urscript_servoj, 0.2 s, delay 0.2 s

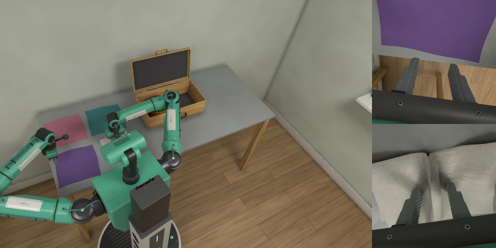R joints 108 37 -107 118 -80 78 -96, 491 -129 818, 1 0 -100, -12 -99 0, 38. L joints 111 55 -94 118 106 -95 -37, 484 241 918, 0 -1 -100, -98 20 0, 44. Torso joints 441. Base. Camera -577 311 2293, 48 -46 -75, -60 -79 11
servoj([1.8926, 0.6538, -1.8728, 2.0511, -1.3986, 1.3658, -1.6748]) # right
rq_move(166) # right
servoj([1.9296, 0.9527, -1.6413, 2.0667, 1.8583, -1.6599, -0.6498]) # left
rq_move(152) # left
set_torso([0.441])
set_base([0.000, 0.000, 0.0000])

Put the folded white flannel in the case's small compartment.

servoj([1.8853, 0.6525, -1.8764, 2.0519, -1.4072, 1.3606, -1.6718]) # right
set_base([0.000, 0.000, -0.0001])
